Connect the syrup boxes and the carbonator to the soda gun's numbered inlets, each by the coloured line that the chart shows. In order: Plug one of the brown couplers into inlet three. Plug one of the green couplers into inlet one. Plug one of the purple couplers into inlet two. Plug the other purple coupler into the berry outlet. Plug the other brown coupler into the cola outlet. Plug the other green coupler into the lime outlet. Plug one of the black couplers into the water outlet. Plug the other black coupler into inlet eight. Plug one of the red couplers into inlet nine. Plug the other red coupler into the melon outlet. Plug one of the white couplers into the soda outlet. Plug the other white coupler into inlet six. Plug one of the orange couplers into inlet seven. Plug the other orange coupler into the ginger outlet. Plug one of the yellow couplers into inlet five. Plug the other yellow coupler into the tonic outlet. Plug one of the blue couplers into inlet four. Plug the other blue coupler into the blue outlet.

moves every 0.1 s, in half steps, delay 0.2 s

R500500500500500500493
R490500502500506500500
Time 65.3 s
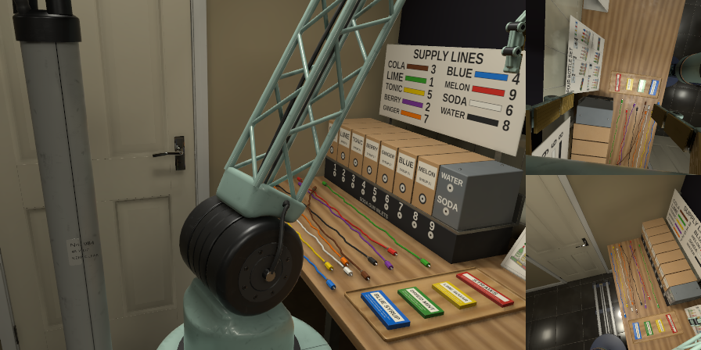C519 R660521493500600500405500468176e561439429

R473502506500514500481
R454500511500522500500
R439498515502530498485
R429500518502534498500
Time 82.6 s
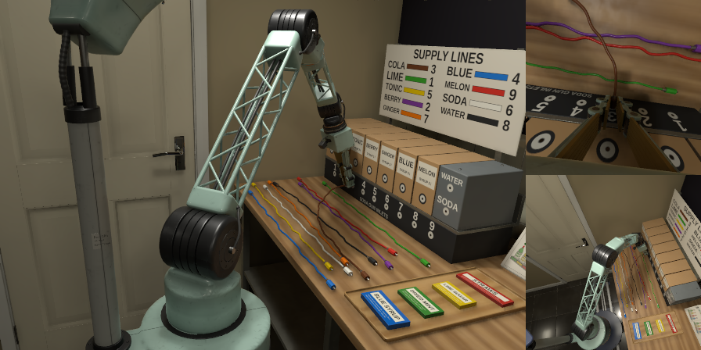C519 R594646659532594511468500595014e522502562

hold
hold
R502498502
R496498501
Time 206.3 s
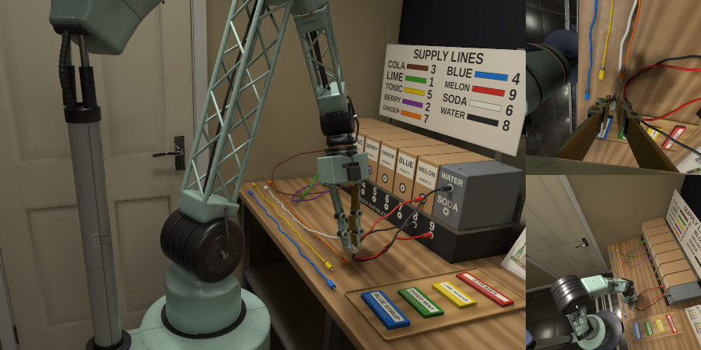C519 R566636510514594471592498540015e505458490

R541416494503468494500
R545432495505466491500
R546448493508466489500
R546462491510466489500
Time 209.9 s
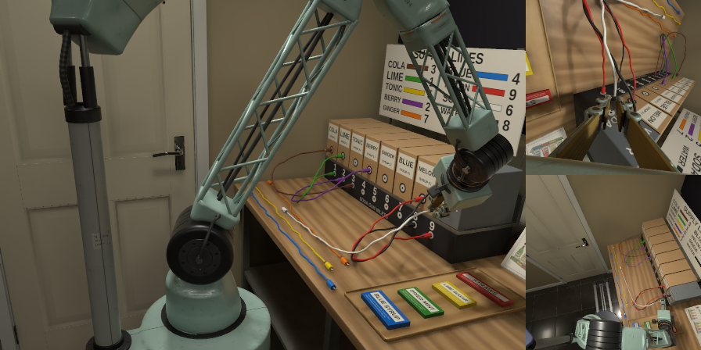C519 R628620526512566574477429567015e546470460

R499506508
hold
hold
hold
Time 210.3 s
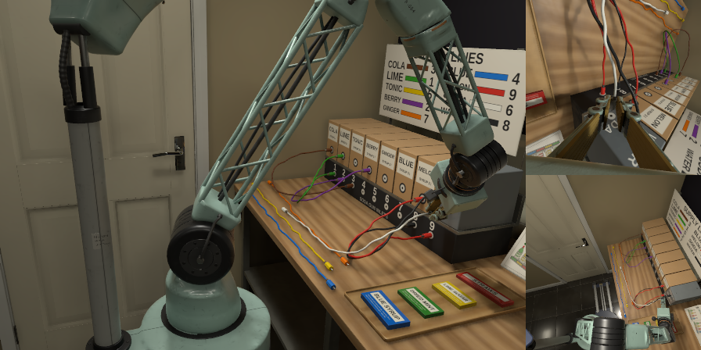C519 R628623529512566574477429567015e549472462

hold
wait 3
R514500504
R527500508500498502500
R527502510
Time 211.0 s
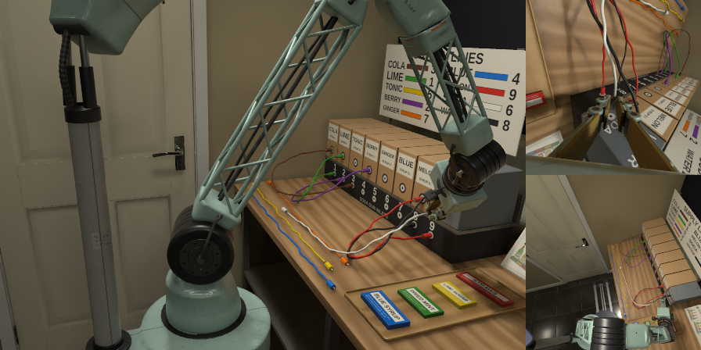C519 R628623529512566574478429567015e549472462

R519502507
R516500504
R516498504
R517498505
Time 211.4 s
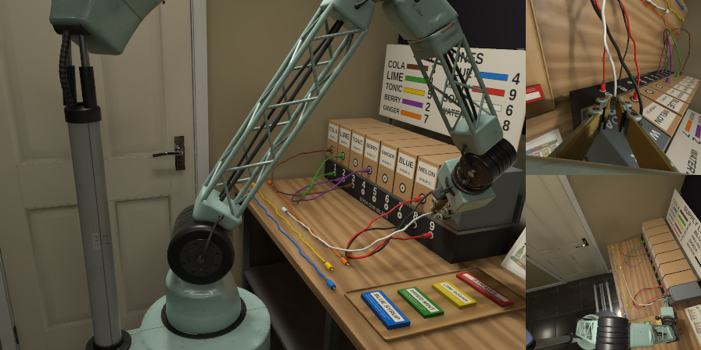C519 R633623531510567574477429567015e552474463

R519498505
R517500505503504496500
hold
hold
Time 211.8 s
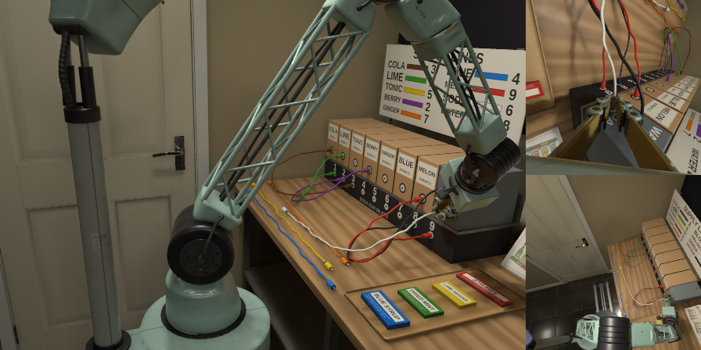C519 R636623532509567574478429567014e554475463

R504500501
R498500500
R496500499
hold
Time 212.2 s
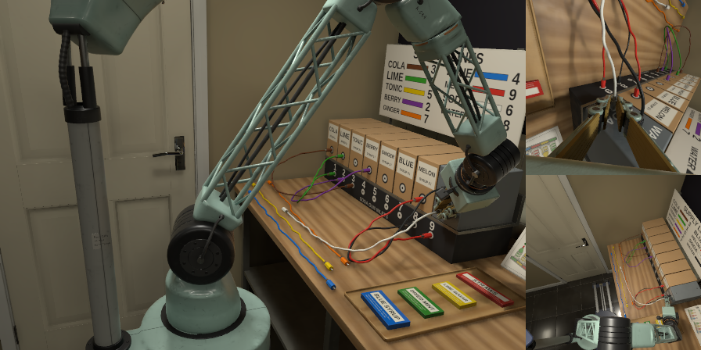C519 R636623532510567574477429567014e554475463

hold
R500500500
R502500500500500500510
R502500500
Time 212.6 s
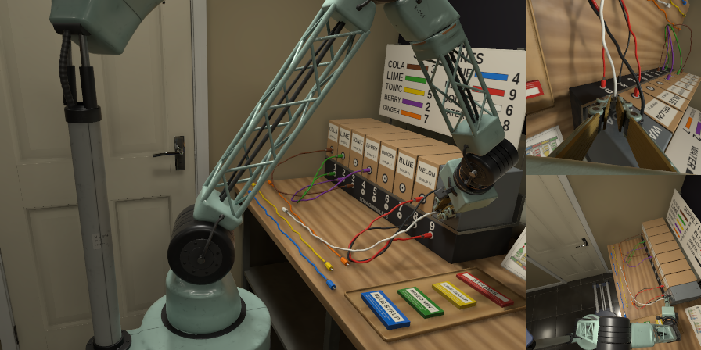C519 R636623531511567574478429567014e553474463

hold
hold
hold
hold
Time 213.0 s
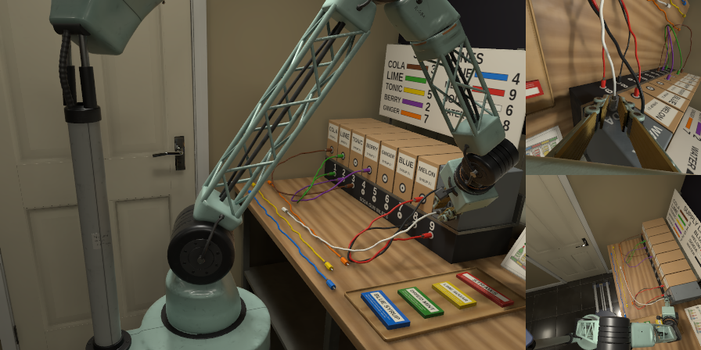C519 R636623532511566574478429567025e553474463

hold
R494486483
R488468462
R480450442
R478442432500500500500
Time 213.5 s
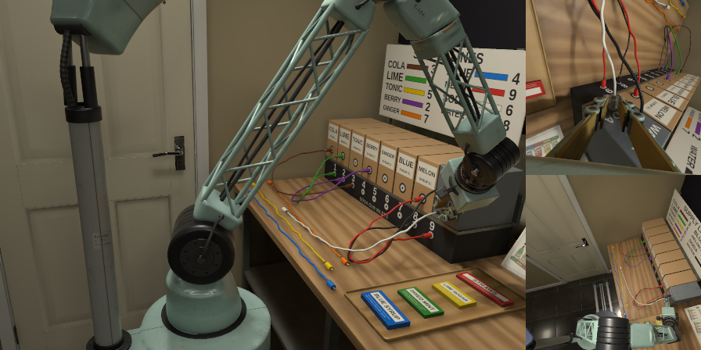C519 R635621529511567574478429567025e552474462

R475436425
R471436427
R462442442498492500500
R449450466497484495500
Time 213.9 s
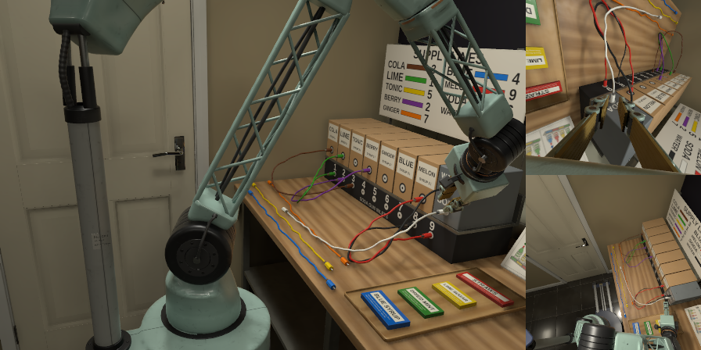C519 R630608514513566574477429567025e540467455

R437474515493476491500
R429498556492468487500
R430510578492466487500
R428510578492466487500
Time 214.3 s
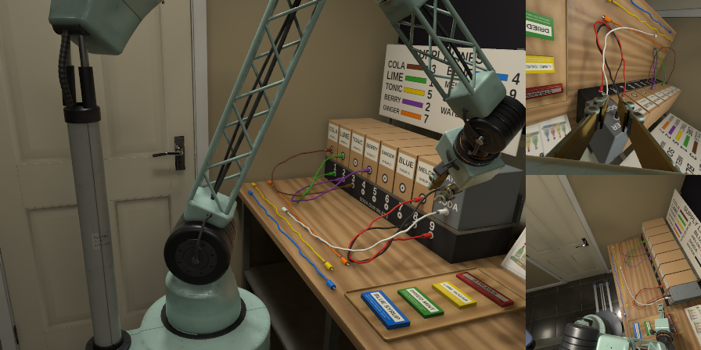C519 R618599511508568573465433566025e527461452

R428510576492466485500
R428512576492466485500
R430512576494466485500
R428514578494466487500
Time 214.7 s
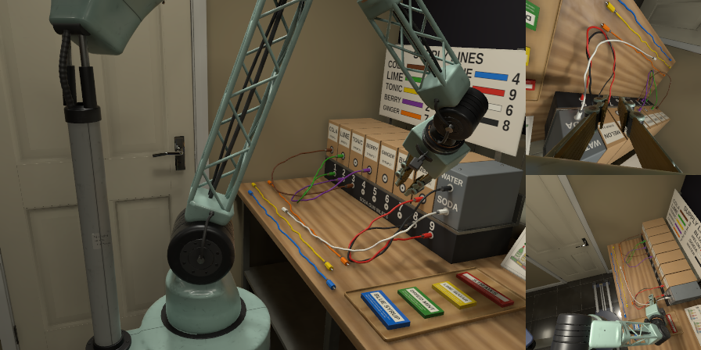C519 R603602528499572569441444558025e520459460

R430518576494468487500
R428518576494468485500
R430520576494468485500
R430524576494468485500
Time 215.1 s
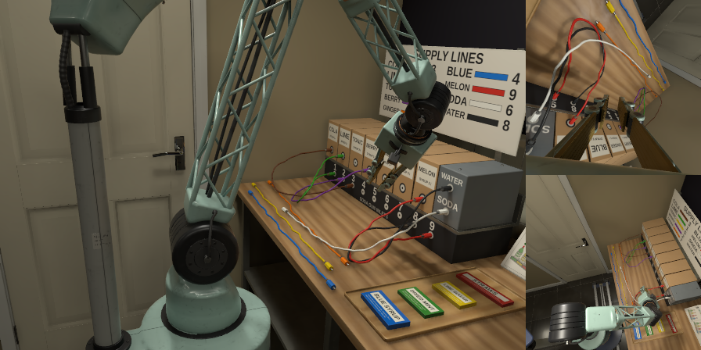C519 R587606545491577563423455545025e514458468

R430530574494468485500
R428530574496468485500
R430532574496468485500
R432534573496470485500
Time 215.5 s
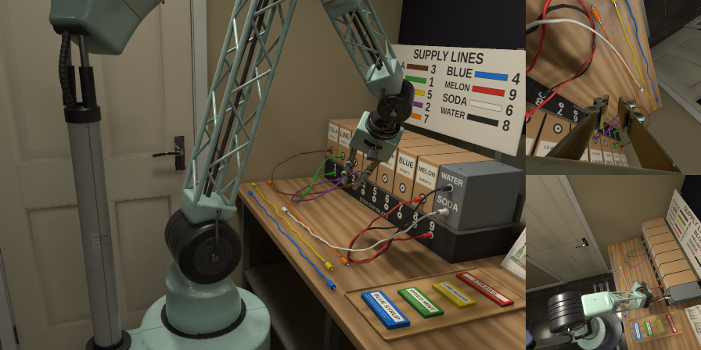C519 R572611561487582555409468526025e510457476

R432536573496470487500
R432538573496470487500
R434542573496470485500
R435542571496470485500
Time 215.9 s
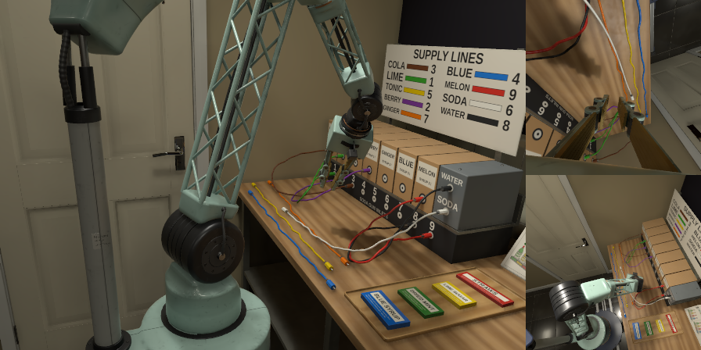C519 R557619578484587548402479505025e508458486

R435542571496470487500
R432542573496470487500
R433542571496472485500
R435544571496472485500
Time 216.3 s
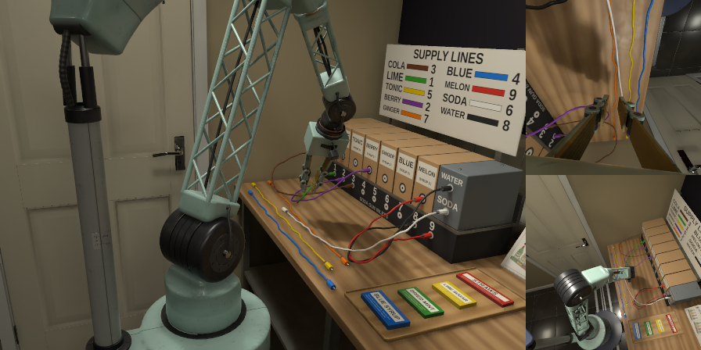C519 R543629593484591539402490483025e507461500

R444550564498476490500
R453556558499480492500
R470548536501488496500
R487534518
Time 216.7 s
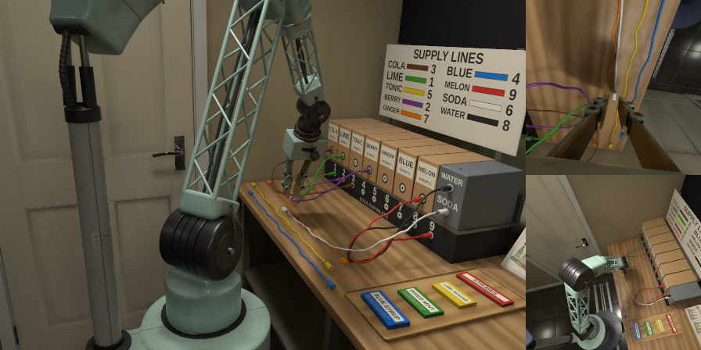C519 R529639608487594531406499465025e504466516

R497520508
R497514504
R500508502
hold
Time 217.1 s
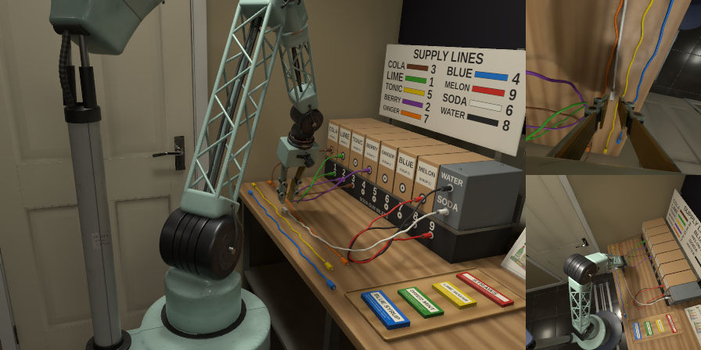C519 R527646612487594531408500461025e505470525

R500500502
hold
hold
hold
R498506502503502492500
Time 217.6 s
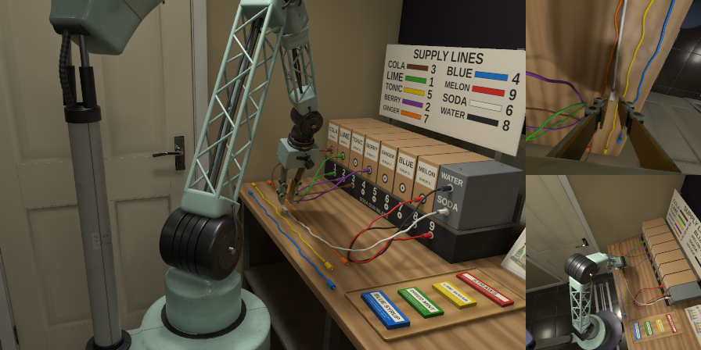C519 R526647612487594531408500461025e506471525

R494512501506502487500
R492516501506500485500
R495520503506500485500
R496522501506502485500
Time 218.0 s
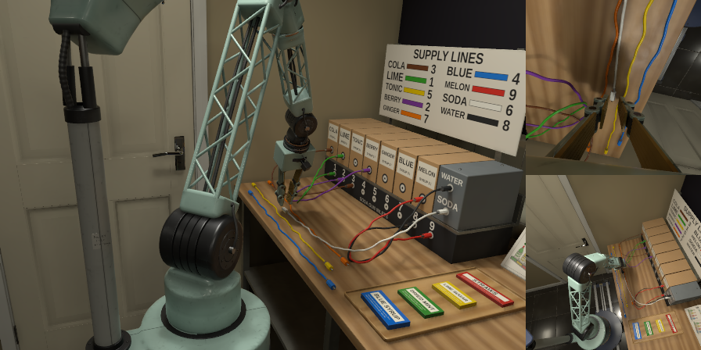C519 R526648612491594534408505462025e504471526

R500526498
R502530498501500496500
R506524503500500498500
R500512500
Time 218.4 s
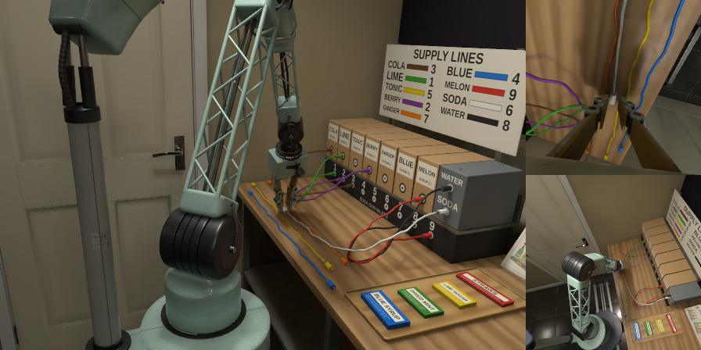C519 R525654613501593537408515463025e502472529

hold
R500502500
hold
R500502500500500500475
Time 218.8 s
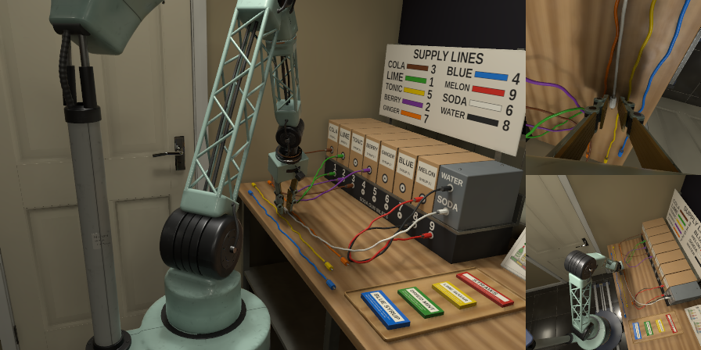C519 R526656613501593538408516463024e503473531

hold
hold
hold
hold
hold
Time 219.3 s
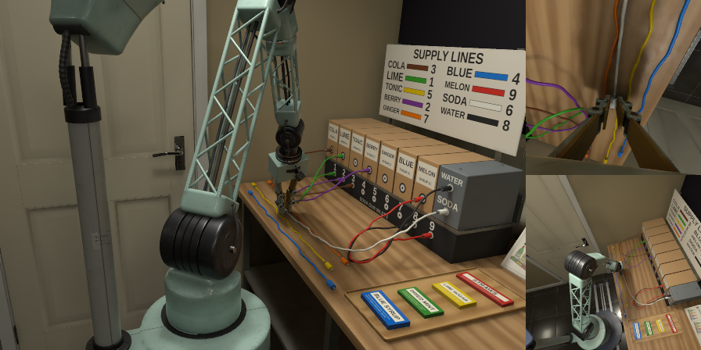C519 R525657613501593538408516463015e503473531

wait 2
R499490504499500504500
R502480502497500506500
R502476498497500508500
R502476500497500508500
R504464501497502510500
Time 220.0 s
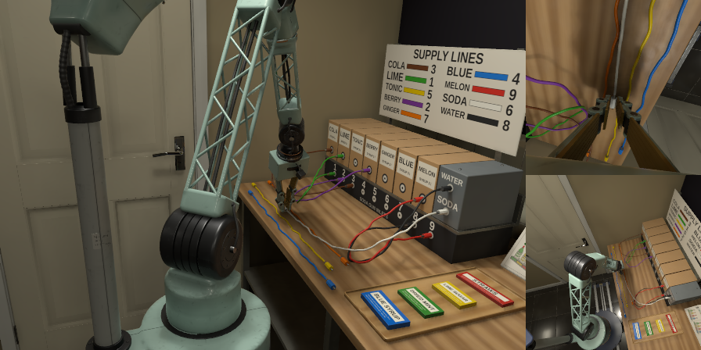C519 R526654613499593537408514463014e503472530

R508442499496504512500
R513428496494506513500
R523420493494514511500
R534410491497522508500
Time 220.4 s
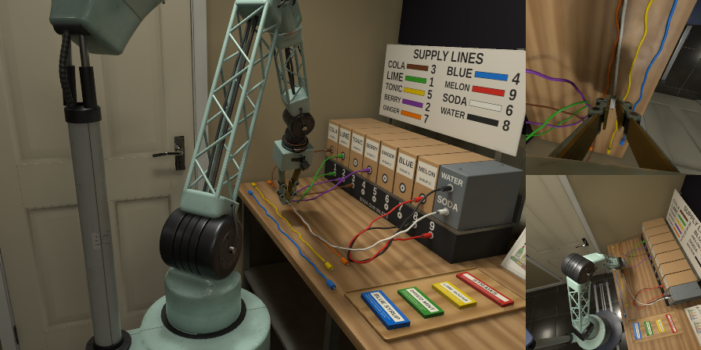C519 R527646613493594535407506464014e502469524

R540404488499528504500
R542408488500530500500
R546418489498532498500
R550428487498536498500
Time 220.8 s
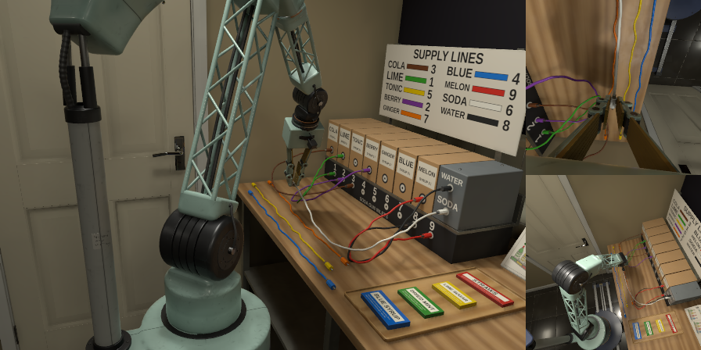C519 R533626611492594534402500479014e499463510

R550444487500536500500
R550458489500536500500
R552470490498536498500
R550478487498536498500
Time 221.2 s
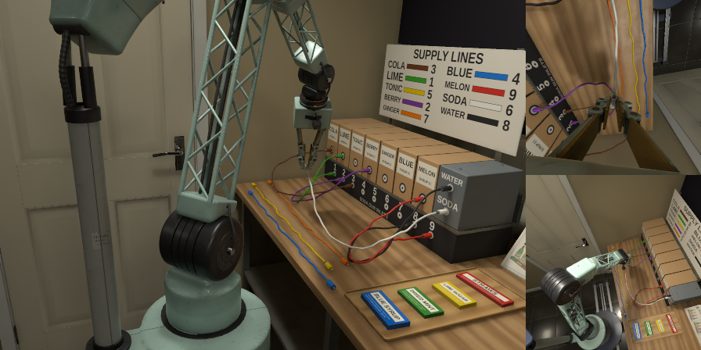C519 R544610608501594535400499505014e495459499

R550486487500536498500
R550492489501538496500
R552500490499538496500
R550504487498536498500
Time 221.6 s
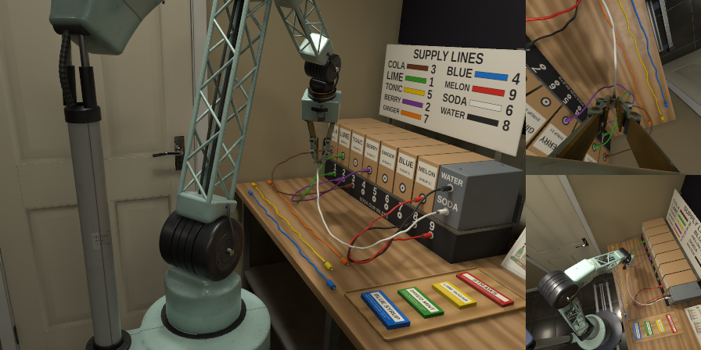C519 R555605605510594533405499532014e495458496

R552510488500536498500
R550514487500536498500
R550524489498536498500
R552532490498536498500
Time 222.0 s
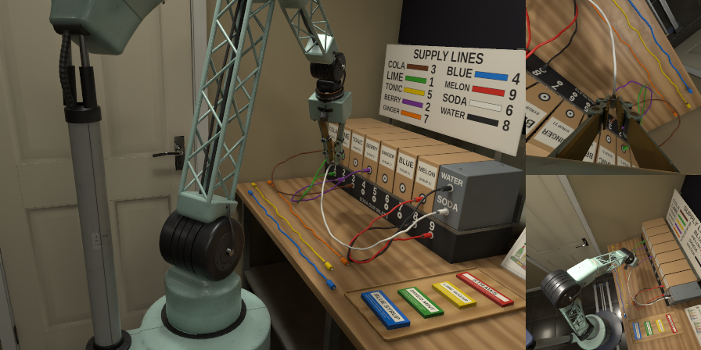C519 R567605602518594529418499557014e497459497

R552544490498536498500
R550556487499536496500
R550570489501536496500
R548584491501534496500
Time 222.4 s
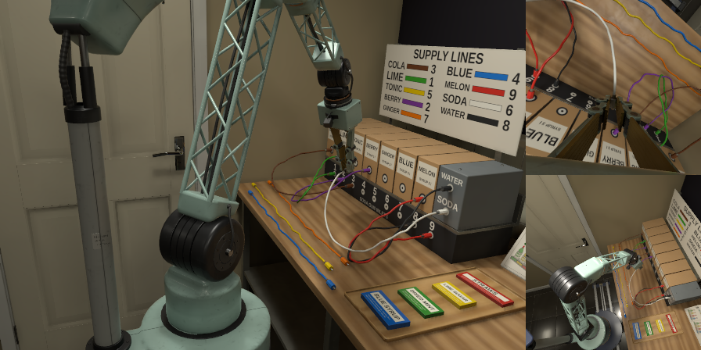C519 R579612599525594522436499577014e503461503

R550592493500532498500
R549592495498528498500
R557582500498520498500
R559572509500514498500
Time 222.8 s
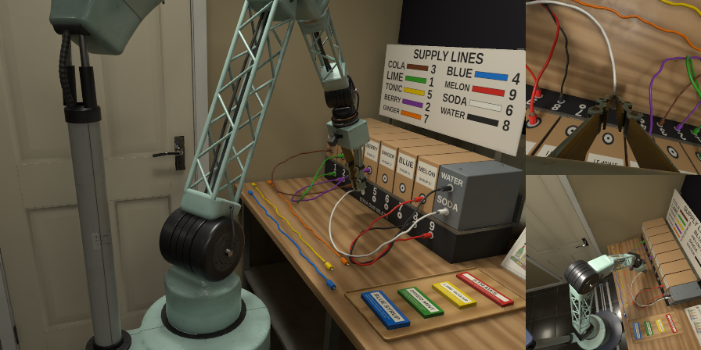C519 R588627597530594516455499589014e513468515

R547552511
R529532510
R517514507
R511510506
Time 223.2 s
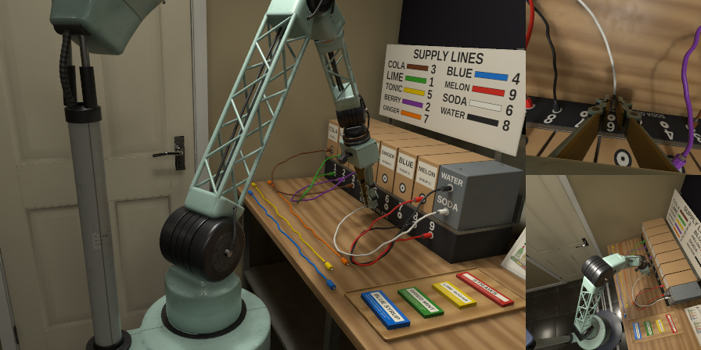C519 R602644598531594510469500595014e525478527

hold
R502502502
R500502500
hold
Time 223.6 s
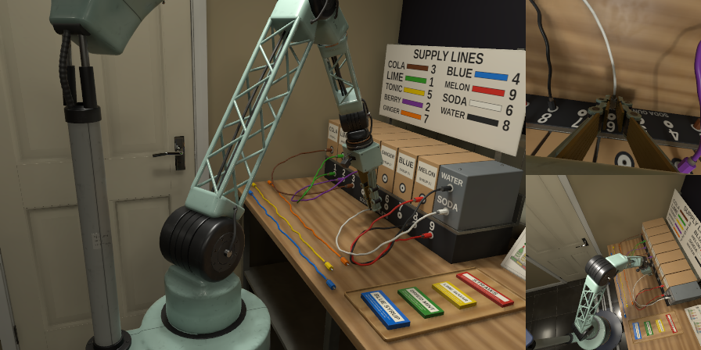C519 R605647599532594511469500595014e527480528

hold
hold
R515496506
R529494510
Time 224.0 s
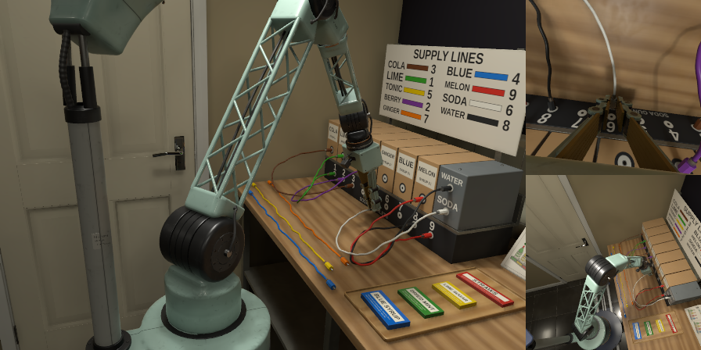C519 R605647599533594511468500595014e527480528

R529498510
R521498507
R517498505
R516498504
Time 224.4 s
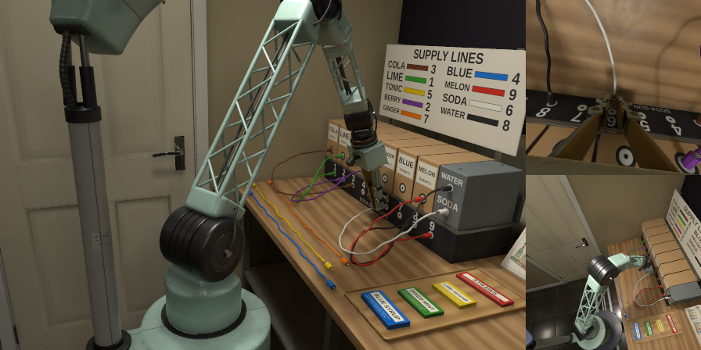C519 R609646601532594510469500595014e530481529

R517500507
R519500507
R517500507
hold
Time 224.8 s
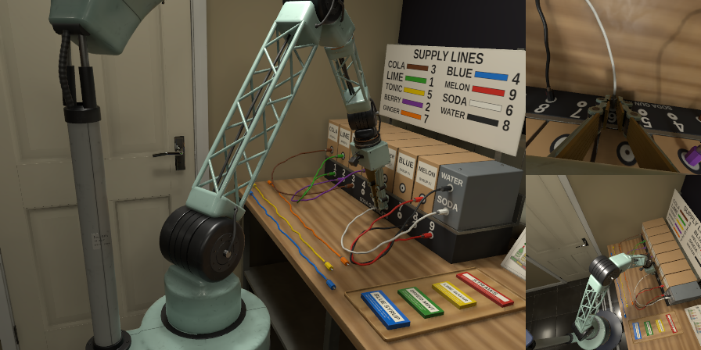C519 R612646602531594510469500595014e531483530

hold
R502498500
R496498499
hold
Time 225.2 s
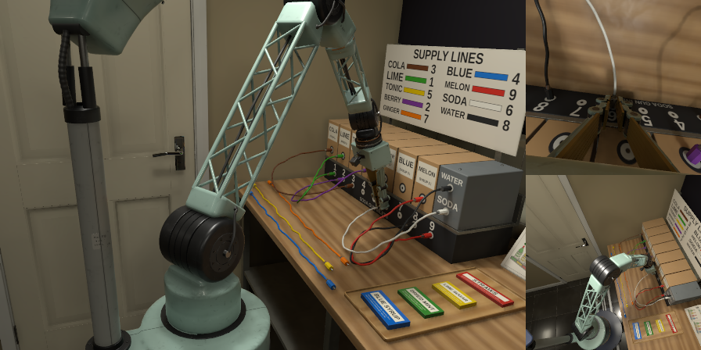C519 R613646602532594510469500595015e532483530

hold
hold
R502500500500500502510
hold
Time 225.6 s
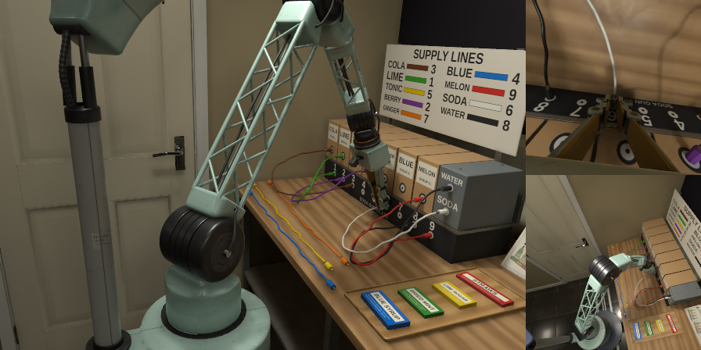C519 R613646602534593511468500595014e531482530

R502500500
hold
hold
hold
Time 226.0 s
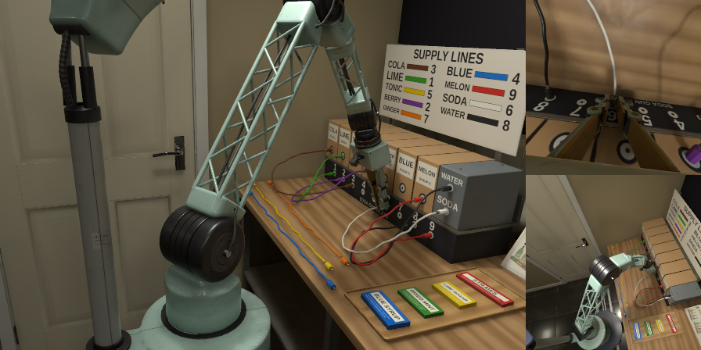C519 R613646602533594511468500595023e531482530

hold
hold
R485482494
R468462487500502500500
R448446472500508500500
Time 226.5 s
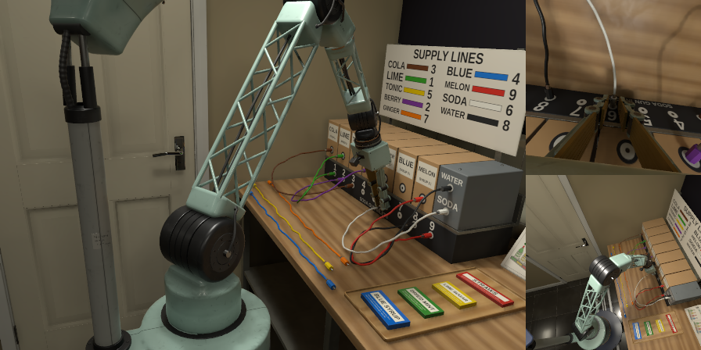C519 R612646602533594511468500595025e531482530

R438448458500516502500
R433458445498528502500
R439474438498536502500
R443486435498538502500
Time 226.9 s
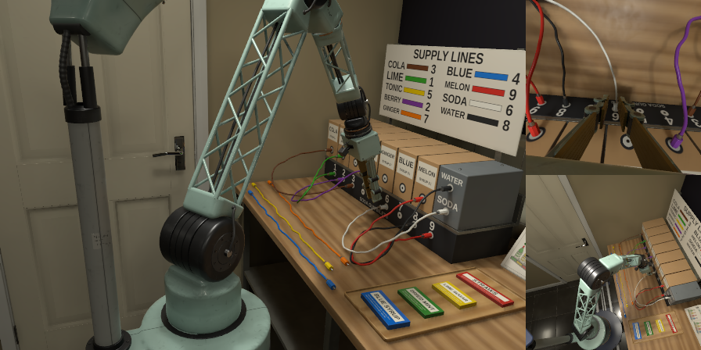C519 R601634595534594509477499597025e521474522

R445482433498538502500
R445484435495540503500
R447486435495540503500
R449488438495538503500
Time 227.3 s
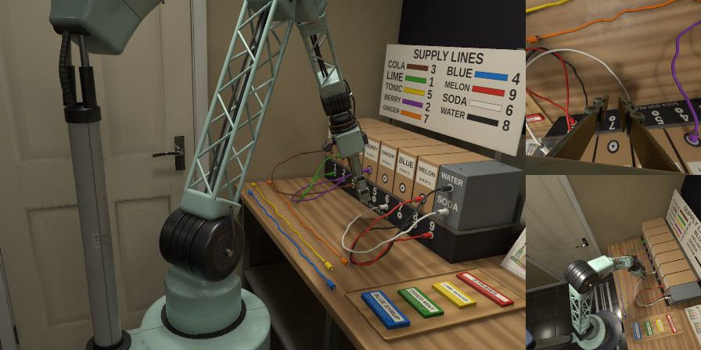C519 R588630581536593500505498600025e511467514

R453492436495538503500
R457496439497540504500
R459500439497540504500
R464502442495540503500
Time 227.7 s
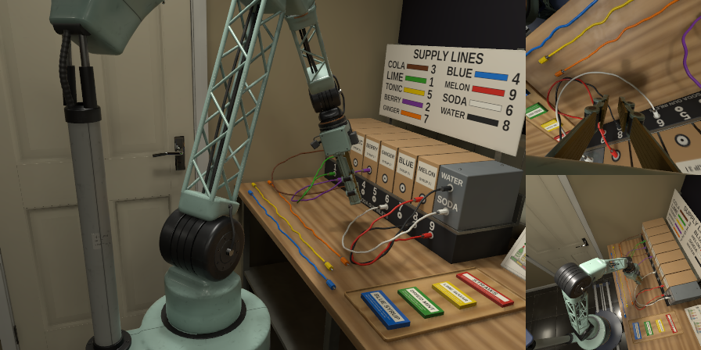C519 R577627567534594490533498594025e504463508

R468504443495540503500
R474510445495540503500
R476512446497540504500
R482516447497540504500
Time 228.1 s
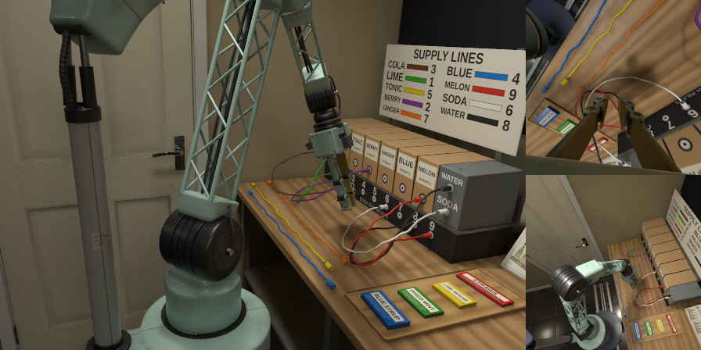C519 R571628556530594482556498583025e501461504

R484518447498538502500
R487522450498538502500
R487522450498538502500
R491522452498538502500
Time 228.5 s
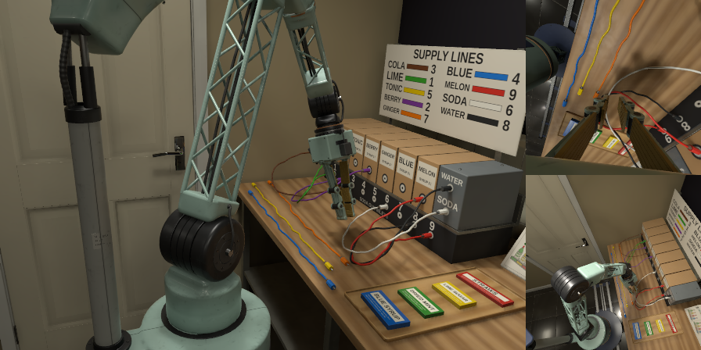C519 R566632543521594474580498560025e503461503

R491524452498538502500
R491534450498536502500
R493544450498530502500
R499542467498516500500
